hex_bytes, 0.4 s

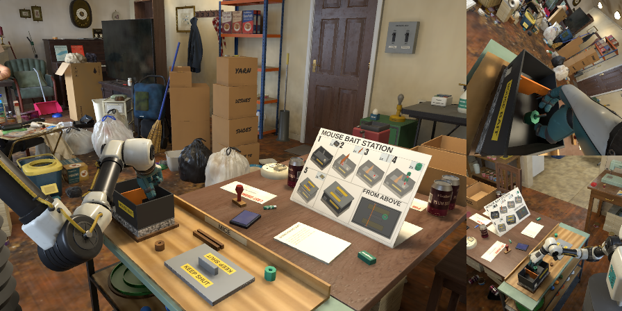R -255 492 1050, 21 97 11, -30 -5 95, 32, tips 15 23 124, 24 70 125, 6 70 126, -10 40 65, -21 39 58. Base. Camera 600, 0 32 95, 100 -1 0

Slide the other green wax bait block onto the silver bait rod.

77681C5D1800800800ACE8008008008008008008008008008017FC812800800800800800800
